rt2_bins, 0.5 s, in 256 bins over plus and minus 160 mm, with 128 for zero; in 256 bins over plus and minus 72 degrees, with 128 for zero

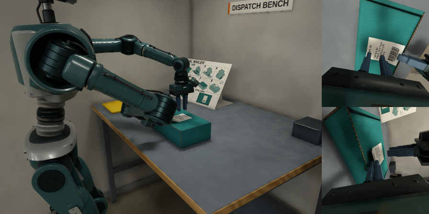R 459 31 101, 90 16 -41, 40 7 91, 0. L 543 51 131, 0 -1 -100, -99 -16 0, 25. Base. Camera 69 -932 519, 33 88 -33, 93 -36 -3

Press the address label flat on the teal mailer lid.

0 128 128 128 128 129 128 255 129 127 99 129 128 128 198 128 128 128
